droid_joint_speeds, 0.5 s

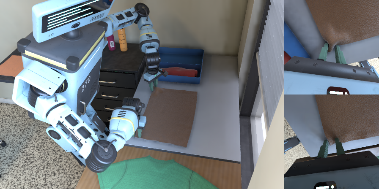R joints 76 26 -92 117 57 -88 1, 323 -64 18, 1 1 -100, 100 1 1, 24. L joints 103 66 -123 126 65 -62 37, 319 311 21, -1 0 -100, -49 -87 1, 24. Torso joints 473. Base. Camera 670 -860 1038, -26 71 -66, 96 27 -8

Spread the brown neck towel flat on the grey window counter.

[0.06, 0.01, 0.02, 0.13, 0.07, -0.07, 0.09, 0.78, 0.08, 0.09, 0.02, 0.13, 0.05, -0.10, -0.02, 0.78, 0.001, 0.000, 0.000, 0.000]
